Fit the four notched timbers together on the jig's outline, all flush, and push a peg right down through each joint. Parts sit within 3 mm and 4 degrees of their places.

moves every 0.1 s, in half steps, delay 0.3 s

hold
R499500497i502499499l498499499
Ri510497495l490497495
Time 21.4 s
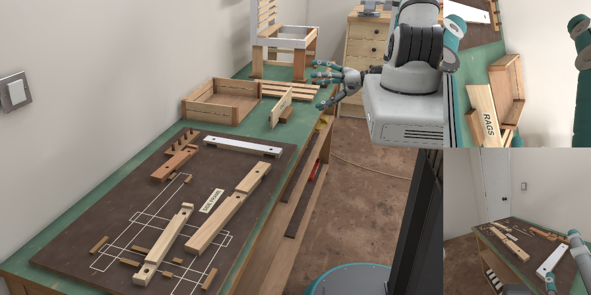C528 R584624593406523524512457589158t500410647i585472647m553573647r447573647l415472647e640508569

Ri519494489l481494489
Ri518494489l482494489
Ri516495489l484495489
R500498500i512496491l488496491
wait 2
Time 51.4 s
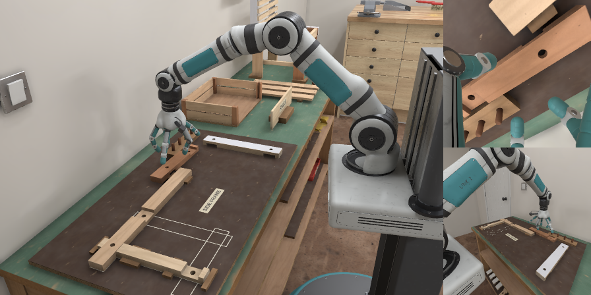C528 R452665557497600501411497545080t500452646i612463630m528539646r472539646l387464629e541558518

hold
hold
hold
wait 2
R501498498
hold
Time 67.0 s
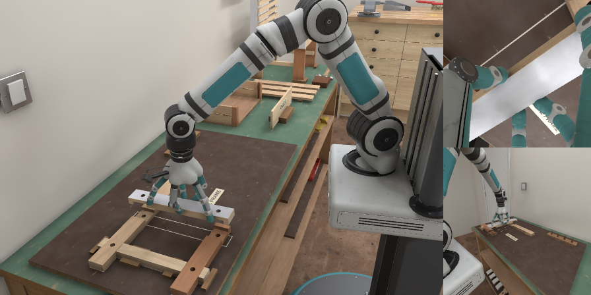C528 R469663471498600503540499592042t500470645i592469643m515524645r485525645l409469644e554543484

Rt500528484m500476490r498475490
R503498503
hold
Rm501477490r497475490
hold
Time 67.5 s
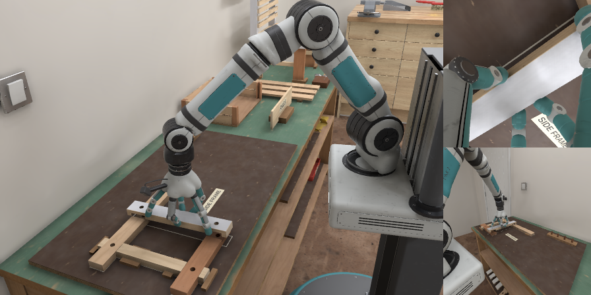C528 R468669469497600502540499592042t500470645i592469643m515524645r485525645l409468644e551546483

hold
R501496503r496475491
hold
Rm502476490r495475491
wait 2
Ri513496492l487496492
Ri514496491l486496491
Ri515495489l484496489
Ri511496491m503477491l488497490
Ri508498493l491497492
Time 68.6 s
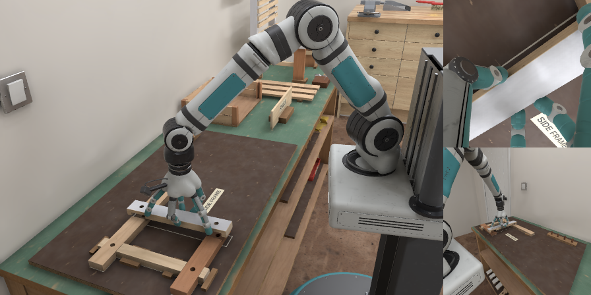C528 R468669469497600502540499592042t500469645i597467640m516524645r484524645l403466641e551546483

Ri504499497l496498496
Ri501500499l500500499
Rr497477491l501500501
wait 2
R504498501
R506502500501500503500
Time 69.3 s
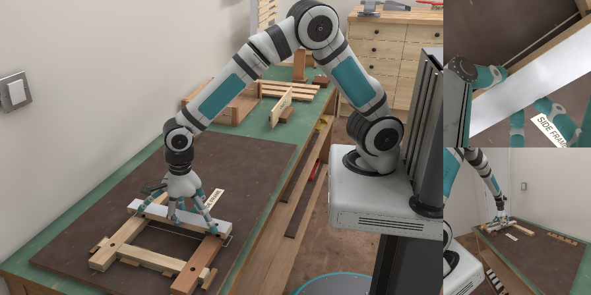C528 R468669469497600502540499592042t500469646i611463630m515523645r484523645l389462630e551546483

R506504500
R504506501
R504508501
R504506501
R502506501
R501506503
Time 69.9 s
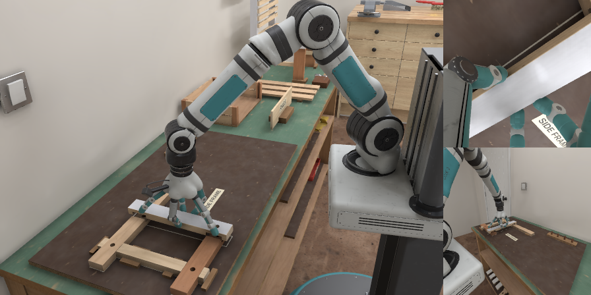C528 R469671469496600502540499592042t500469646i611463630m515523645r484523645l389462630e551546483

R501506503
R501502503
R501502503
R499504502498500499500
R500508500
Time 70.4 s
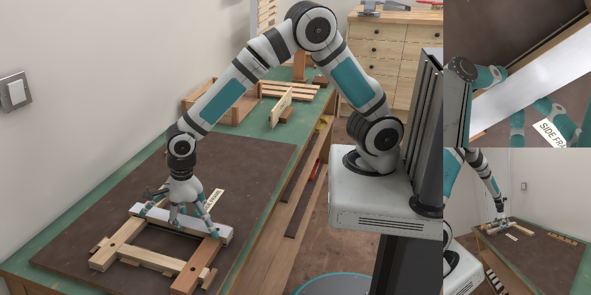C528 R469673469496600503540499592042t500469646i611463630m515523645r484523645l389462630e549547483

R502510501499500497500
R502508501
R502506501
R502504501
hold
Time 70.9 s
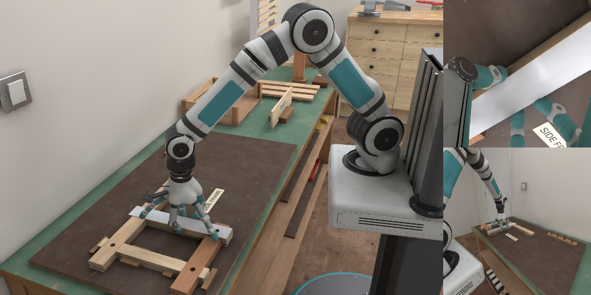C528 R468676469498600502539499592042t500469646i611463630m515523645r484523645l389462630e548548483

hold
R502502501499500497500t500516493m500489496r500488496
R502500501500500496500t500499500m500499500r500499500
Rm501500500r499500500
R504498501m501500500r499500500
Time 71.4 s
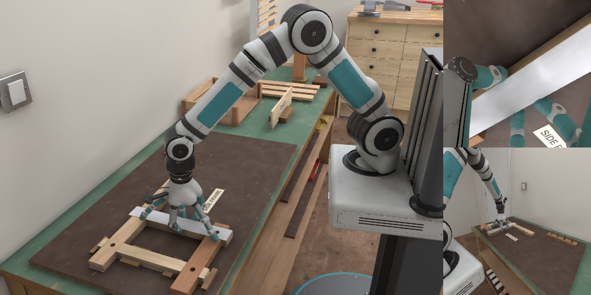C528 R468676469498600501540500592042t500469645i611463630m515524645r484523645l389462630e547548483

R504490501t500500499m502500500r499500500
R504478501m502501500r498501500
R501446503499500502500t500496500m504504500r496504500
R502416507498496506500t500491501i501500500m507508501r493509501l499501499
R501400520498488518500t500492501m507508501
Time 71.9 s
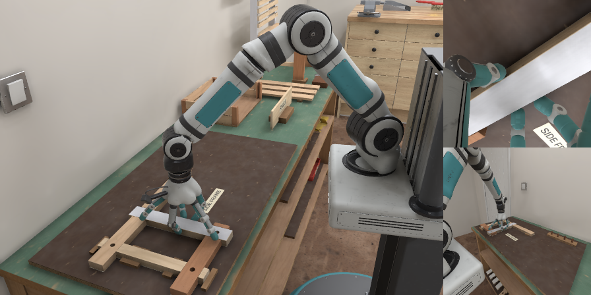C528 R468675469500600501540499592047t500466646i611463630m516525645r483525645l389462630e547549483

R501400532497480531500i501501500r495506501l498501499
R501424549501470545500m503503501
R498454559505464555500
R499478555510468555500
R500494547513474547500
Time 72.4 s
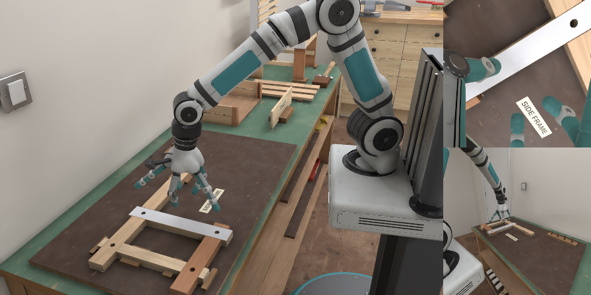C528 R467652475481598498528507596067t500458646i613463629m523533646r476534646l387463629e563539487

R500500530512484532500
R500500517506492517500
hold
R501498503501500503500
hold
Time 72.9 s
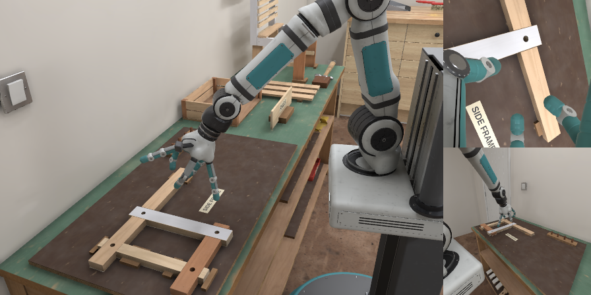C528 R466648486444583497501504600069t500458646i613463629m525534647r475534647l387463629e580533492

hold
Rt500499500m501501500
Rt500493502i496501503m505506502r496506502l504501503
Rt500481504i488504510m513518504r487518504l512504510
Rt500466503i479507514m522530502r478530502l521507514
Rt500464499i478507514m523531498r477531498l523508514
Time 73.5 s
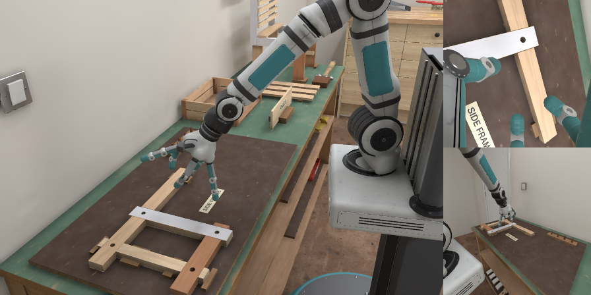C528 R466648487443582498500503600070t500457646i613463629m525535647r475535647l387463629e581532492

Rt500475497i483505509m516522496r484522496
Rt500484496
hold
hold
Rt500499500
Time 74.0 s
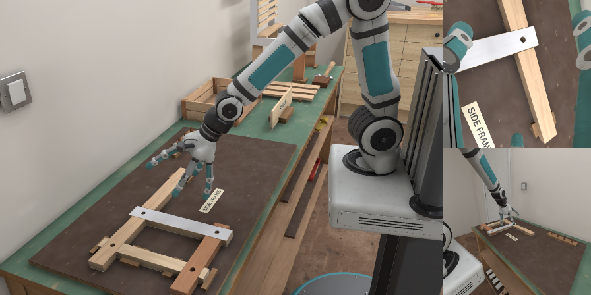C528 R466648487443582498500503600157t500415648i588471646m551571648r449570648l412472646e581532492

R501498503t500505500i498501500m499499500r501499500l502501500
R501498509t500509500i495502500m497496500r503496500l505502500
R499498519504498501500t500511500i492503500m495493500r505493500l508502500
R494498545511494500500t500510500i491503500m494492500r506492500l509503500
R489498571517490500500t500508500i491503499m494492499r506492499l510503500
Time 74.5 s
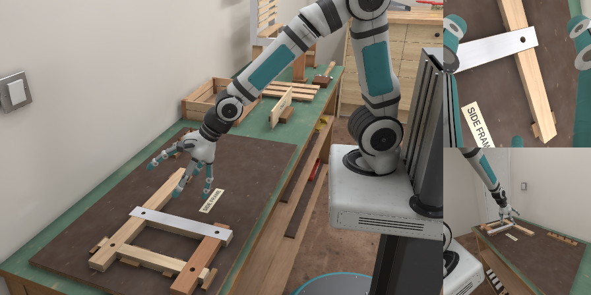C528 R465648487443582498500503600158t500412647i584472647m552572647r448572647l416473647e581532492

R484498596523486500500t500506500i490503499m494492499r506492499l510503500
R479498614530484500500t500505500i490503500m494492500r506492500l510503500
R480498623530482498500t500505500i490503500m494492500r506492500l511503500
R480496625529482498500t500506500i490504500m494491500r506491500l511504500
R480496625529482491500t500507500i489504500m494491500r507491500l511504500
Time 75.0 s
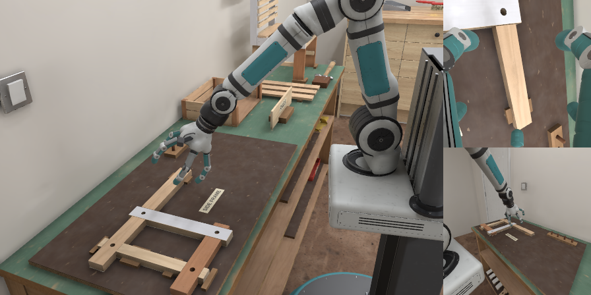C528 R462648505443582505491488599130t500426647i569477646m543559647r457559647l430477647e578533494

R478498624525482484500t500508500i489504500m493491500r507490500l511504500
R477498626519480471500t500508500i489504500m493491500r507490500l511503500
R476496623513480460500t500508500i489504500m493491500r507490500l511503500
R478494613504480459500t500508500i489503500m493490500r507491500l511503500
R481496604500480460500t500509500i489503500m493490500r507491500l511504500
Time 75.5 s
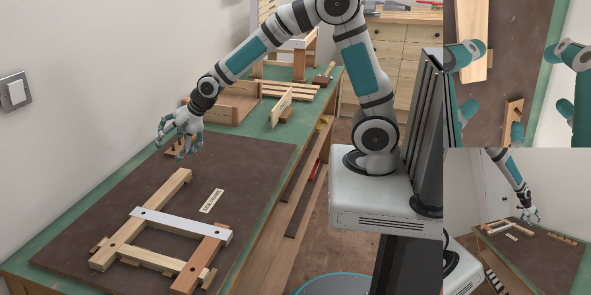C528 R456648539449585515471466589102t500437647i554483647m533546647r467546647l447483647e569536502

R483502592497482463500t500510500i488503500m493490500r507490500l511504500
R484512577493484468500t500510500i489504500m493490500r507490500l511504500
R485520569489486471500t500511500i489504500m493490500r507490500l511504500
R488536555490490475500t500511500i489504500m493491500r506491500l511504500
R493558538492492482500t500511500i495502500m496495500r503495500l506502500
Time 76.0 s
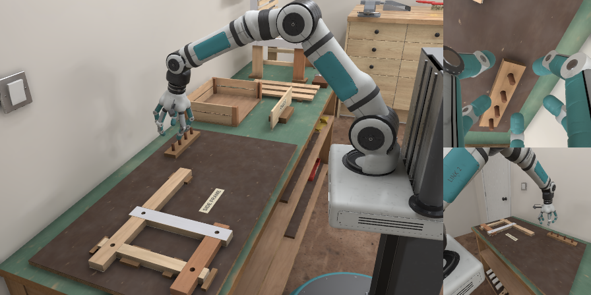C528 R451649568482598509443482580069t500451647i537488647m523532647r477532647l463488647e550550517

R496556522495494490500t500511500i495501500m497496500r503496500l505501500
R499538508t500511500
R502516501t500504498i492502497m495493497r505494497l508502497
Rt500512494i481506490m488484490r512484490l519506490
Rt500502500i501500500m501501500r499501500l499500500
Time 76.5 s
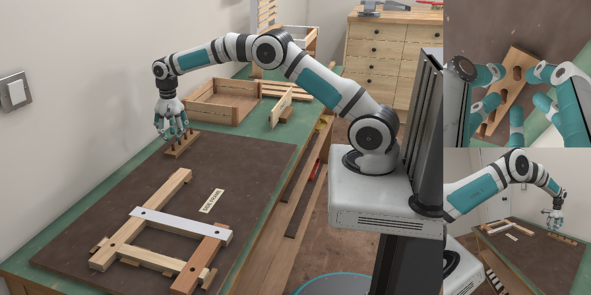C528 R449662579500600500435500576042t500468647i526491647m516522647r484522647l474492647e535571530

Rt500506499i495502498m497496498r503496498l504502498
Rt500509497i490503495m494492495r506492495l509503495
Rt500498502i507498503m504506503r496506503l493498503
hold
R501498496
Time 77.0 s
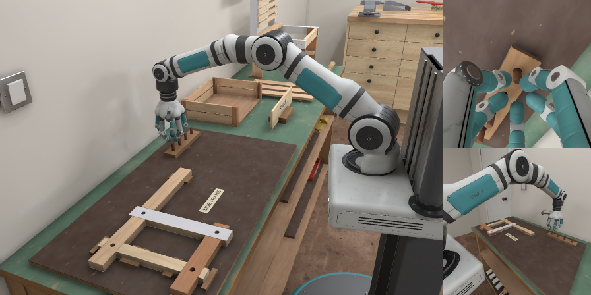C528 R449663579500600500435499576023t500477644i517494643m510514643r490514643l483495643e535572530

hold
hold
R502500501t500501500m500499500r499500500l501500500
R502512501t500505500i497501500m498496500r502497500l504501500
R503524499499500497500t500508500i493502500m496494500r504494500l507502500
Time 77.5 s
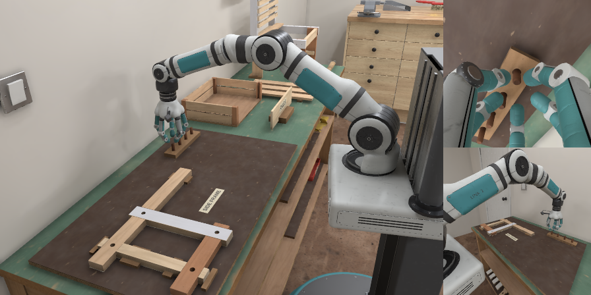C528 R449663579500600500435499576035t500474647i524492646m515521647r485521646l476492647e535572530

R503530499t500510500i490503500m494492500r506492500l510503500
R501530498t500506500i489504500m496495500r507491500l510503500
R503524499t500506500i495502500m496495500r503495500l506502500
R502514501t500502499i497501499m498497499r502497499l503501499
R502506501t500508496i490503494m493490494r506492494l510503494
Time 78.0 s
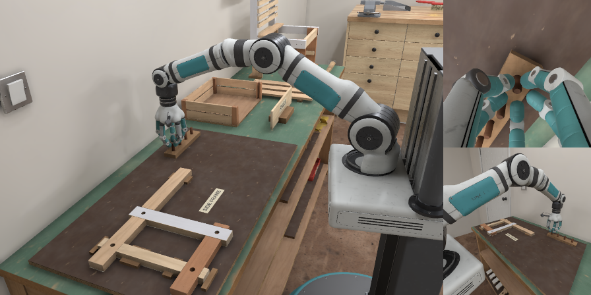C528 R449669579501600500435501576019t500483647i518494647m511515647r489515647l483494647e533575531

Rt500502500i498500500m499498500r501498500l502501500
Rt500503499i496501498m497496498r503496498l505502498
R503496499t500510494i486505491m491488491r509488491l514505491
R503490499t500516489i478507484m486481483r514481483l522507483
R503476499t500513491i483506488m489485487r511485487l518506487
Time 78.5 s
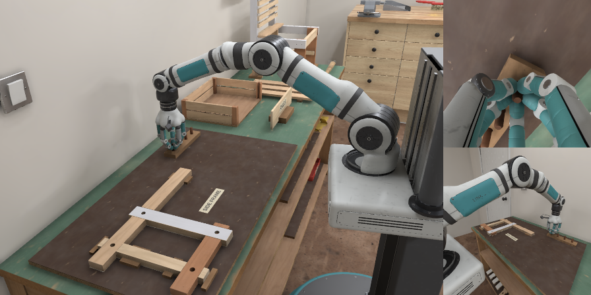C528 R449672579501600500435501576009t500488647i512496646m508510647r492510646l488496647e533576531

R501448498t500512493m489486489r510486489l517505489
R500424496500500504500t500514492i481506487m488483487r512484487l520506487
R501424481506498513500t500516490i478507485m486481484r513481484l522507484
R499438461513494522500i479507485
R497464439516490531500t500515490i480507486m487482485r513483485l521506485
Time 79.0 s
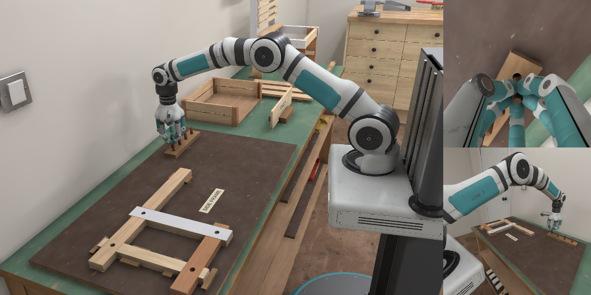C528 R449664578500600500435500576006t500489645i511496645m507509645r493509645l490497645e534574530

R497486427519486537500t500514491i481506487m488483486r513484487l520506486
R498496414520484539500
R495500398518482545500t500513492m488484487r512484488l519505487
R494500389516482544500i482506488
R493500385511480534500r511485487
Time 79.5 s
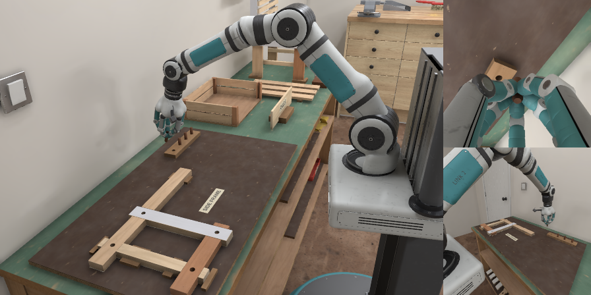C528 R447653564473596513432472568006t500489645i511497645m507509645r493509645l490497645e546553518

R490500381506478524500m489485488l518505488
R488500383503478510500
R486498382499478497500
R484498381494480481500
R486498382493480468500
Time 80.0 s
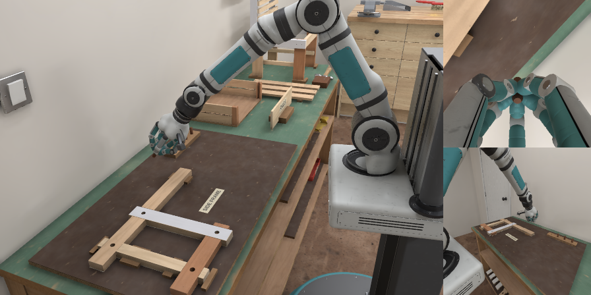C528 R443653532443581515434444551006t500489645i511496645m507509645r493509645l490497645e558542504

R484496381495478456500
R483498385496478447500
R485506396497480444500
R487520414500484449500
R491542443500490464500
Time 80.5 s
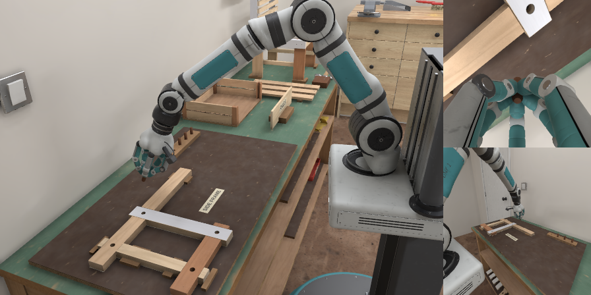C528 R439653499465594502413467537006t500489645i511497645m507509645r493509645l490497645e552544495

R498552471499494478500
R502540490499498491500
R503522499
R504508501
hold
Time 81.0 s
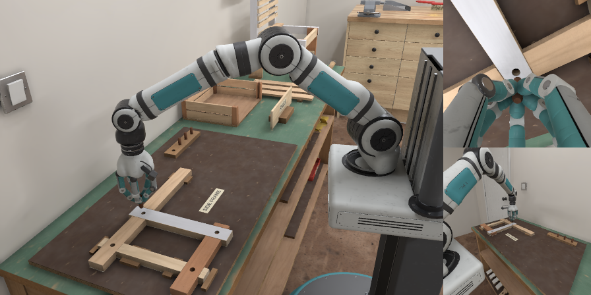C528 R437663481501600500404501527006t500489645i511497645m507509645r493509645l490497645e532562488

hold
hold
hold
R501498503
R500498504
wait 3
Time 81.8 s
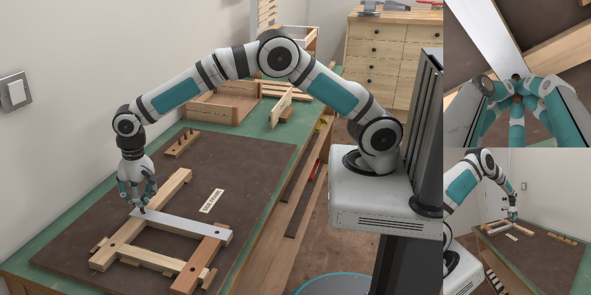C528 R437665481500600500404500527006t500489645i511497645m507509645r493509645l490497645e531563488

R504498501
R506502502
R506506502
R503508503
R503508503i483506488r510485488l519505487
R504508501
R502508501
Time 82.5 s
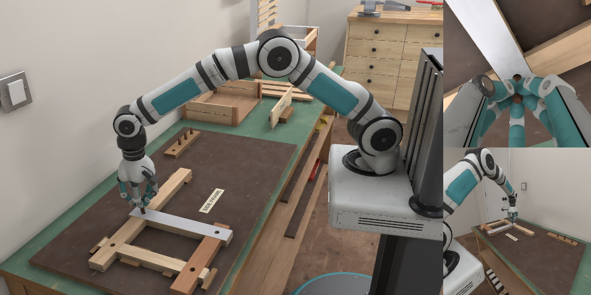C528 R437666482500600500404500527006t500489645i511497645m507509645r493509645l490497645e531563488

R502510501
R502510501
R504508501
R504508501
R502508501
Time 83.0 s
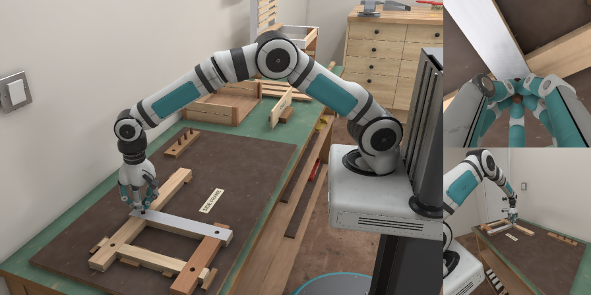C528 R437669482500600500404500527006t500489645i511497645m507509645r493509645l490497645e530564488

R502510501
R502508501
R504506501
hold
hold
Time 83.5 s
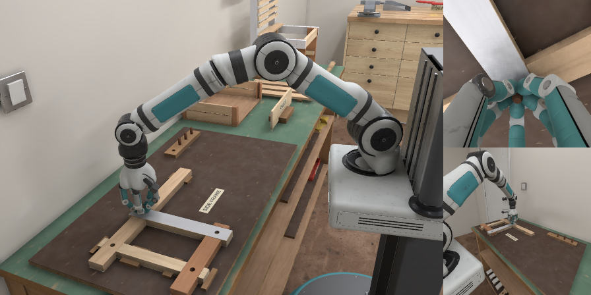C528 R437672482500600500404500527006t500489645i511497645m507509645r493509645l490497645e530565488

R504502501t500511493i486505491m491487490r509487491l516504490
R504500501t500504498i494502497m496495497r503495497l506502497
R504498501t500499500i501500500m500501500r500501500l499500500
hold
Rm500500499r500500499
R502498501t500499499i500500499m500500499r500500499l500500499
R502488501t500497500i502499500m501502500r499502500l498499500
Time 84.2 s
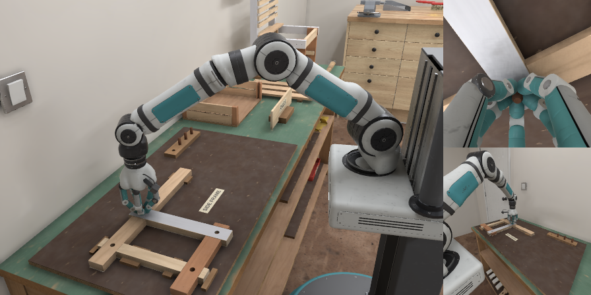C528 R437672482500600500404500527008t500488646i512496646m507510646r493510646l489497646e530565488

R501474503t500492500i507497500m504505500r496506500l493497500
R503448503t500489501i511496501m507509501r493510501l488496501
R504426508501500503500t500490501i510497501
R506426524500504513500
R511444545497508525500
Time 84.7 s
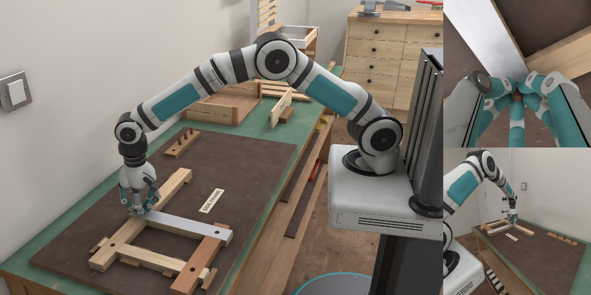C528 R437670482500600500404500527015t500484646i515495645m509513646r491513645l486495646e530564488

R517468576499514538500m501501500
R522488602499518549500
R524498620502520552500
R525498630505522551500
R526500633506524543500
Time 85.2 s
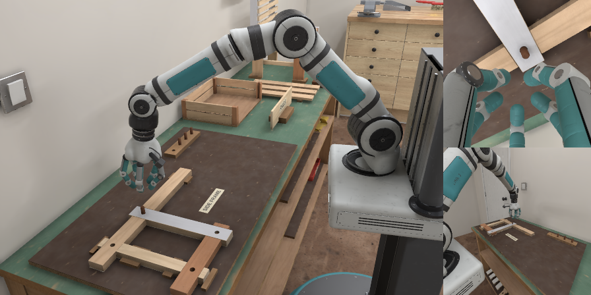C528 R439654492482598500407483533035t500474647i524492646m515520647r485521646l476492647e543551492

R525500635506524530500
R521500634505524515500
R519498635503524503500
R519498635498524489500
R521498635492524476500
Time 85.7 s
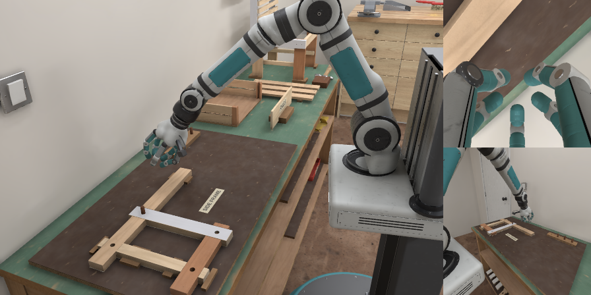C528 R444654527445583511431447549036t500474647i525492646m515521646r485521646l476492647e559541502

R516498630486522467500
R513496620482522461500
R513498605480520461500
R511502585481516463500
R510506572482512468500
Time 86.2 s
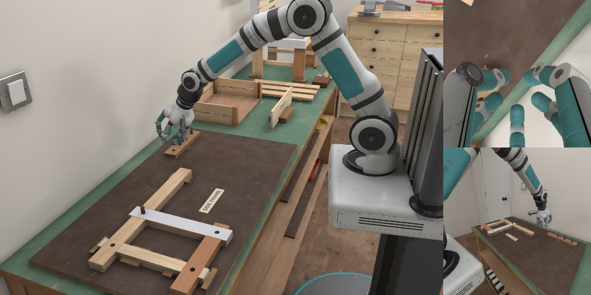C528 R450654564460590518437459566036t500474647i525492646m515521646r485521646l476492647e554546515

R510516559484510473500
R508536543487508478500
R504544525492504486500
R501534509498502495500
R502514501
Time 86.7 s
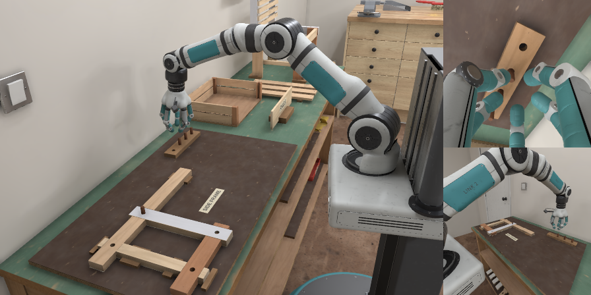C528 R453657587494600503439494579036t500474647i525492646m515521646r485521646l476492647e540567531

R503502499
hold
hold
hold
hold
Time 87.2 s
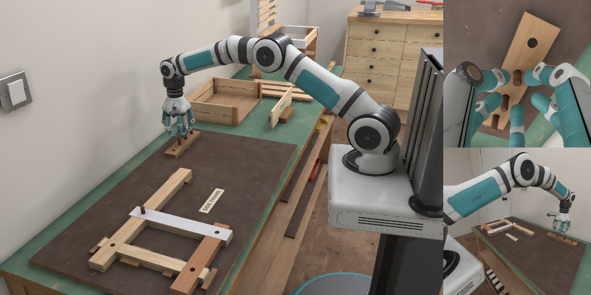C528 R454664590500600500441500581036t500474647i525492646m515521646r485521646l476492647e536575536

R501498498
R501498496
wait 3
R503510499t500504500i497501500m498497500r502497500l504501500
R501522498500498500500t500507500i494502500m496495500r504495500l507502500
R500526500t500510500i491503500m494492500r505492500l510503500
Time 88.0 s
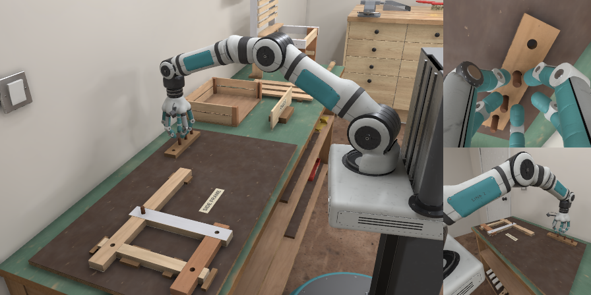C528 R454664590500600500441500581036t500474647i525492646m515521646r485521646l476492647e536575535

R500524500t500511500i490503500m493491500r506491500l510504500
R503520499t500505500i495501500m497496500r503496500l506502500
R503512499t500504500i495501500m497496500r503496500l505502500
R503504499t500503498i496501498m497496498r503496498l505502497
Rt500509495i488504493m492489493r508489493l513504492
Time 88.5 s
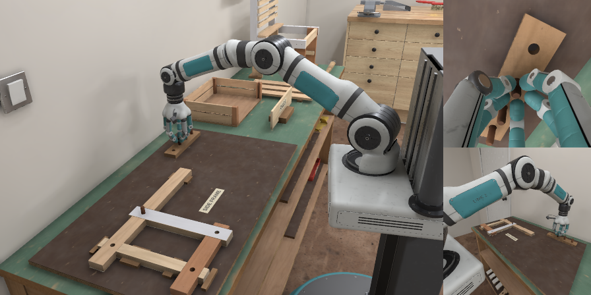C528 R454670590500600500440500580015t500486647i516495647m509513647r490513647l485495647e535577536

Rt500501500i498501500m499499500r501498500l501500500
R502496501t500504498i495502497m496494496r503495497l506502497
R502488501t500509495i488504493m491488491r508490492l514504492
R500474500t500512492i484505489m489485488r511486488l518506488
R501448498t500510494i487504492m491487491r509489491l515505490
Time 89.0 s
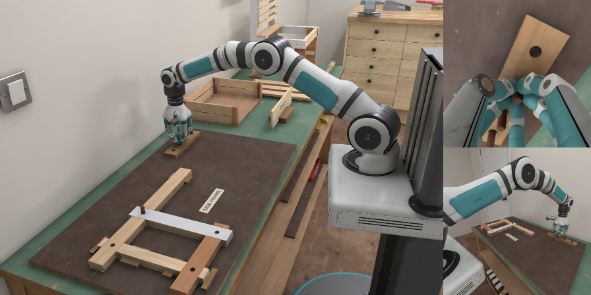C528 R454672590500600500440500580009t500488647i512496646m508510647r492510647l488496647e535578536

R505426493501500503500m491488491r508489492l514505491
R508424477507496509500t500511494i486505491m489486490r509487491l516505490
R515438459511492517500i485505491m489486489r510487490l517505489
R519464441513488522500
R523488432515488523500i486505491r509488490
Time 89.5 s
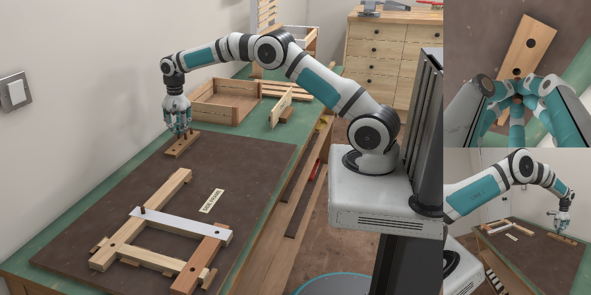C528 R454659589498600501440498580007t500489646i511496645m507509646r493509645l490497646e537573535

R525498426514486524500t500510494i487504492m490488490r508489491l515504490
R528498417514484526500i488504492m491488491r508489492l514504491
R533498404516482527500t500509495i488504493m491489492r508490493
R537500394516480527500
R539502382515476529500
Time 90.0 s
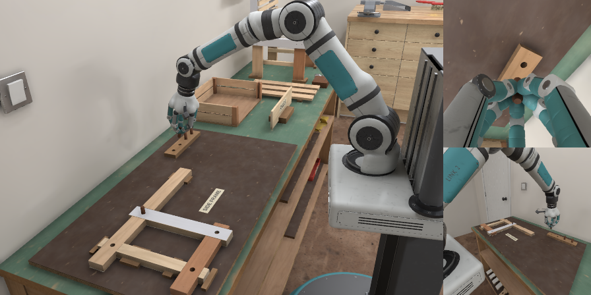C528 R459653572476596513434474570007t500489646i511496645m507509646r493509645l490497646e552550520

R542502375513474524500
R542500373506476513500i489503493l513504492
R540500374500476504500t500508495r507490493
R537500375498474499500
R538500373498474495500r507491493
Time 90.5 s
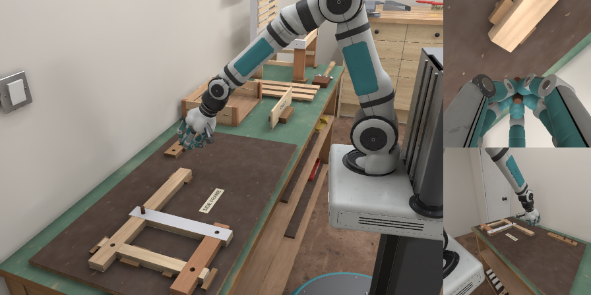C528 R468653540450585518431448550007t500489646i511496645m507509646r493509646l490497646e572536503

R538498373496474488500t500509495i488504493r508490493l514504492
R536498373494474481500t500510495m490487491r509489492l515505491
R534498372496474471500t500510494i487504492m490487490
R534498372497472463500
R534498374498474459500t500509495i489503493m491489491r507490493l513504492
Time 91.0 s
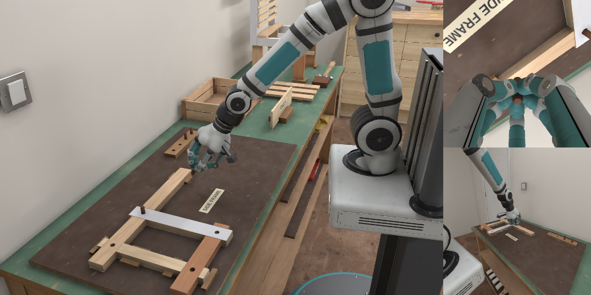C528 R478653505451587505418452533007t500489646i511496645m507509646r493509646l490497646e585532494

R532502378501476458500t500508495i489503494m491490492r507491493
R528508389504476459500i490503494l512503492
R523522408505480463500t500508496r507491494l512503493
R516544440503488474500t500508495m491489492r507491493l513504492
R509554469504494484500t500509495i488504493m491488491r508490493l514504492
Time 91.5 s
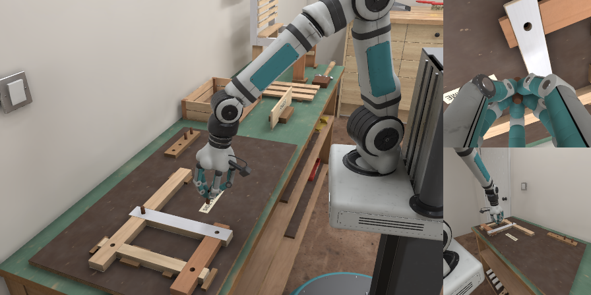C528 R488653470483599498402483511007t500489646i511496645m507509646r493509646l490497646e582532489

R504540489
R503520499
R503506503498500499500
Ri489503494m491490492r507491493l513504492
hold
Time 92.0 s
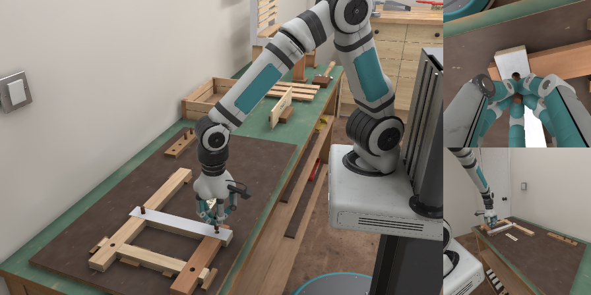C528 R491664458500600501400500502007t500489646i511496645m507509646r493509646l490497646e567537482

hold
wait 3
R501500503t500508495i490503494r507492494l512504492
hold
hold
Rt500509495i489504493m491489491r508490493l514504491
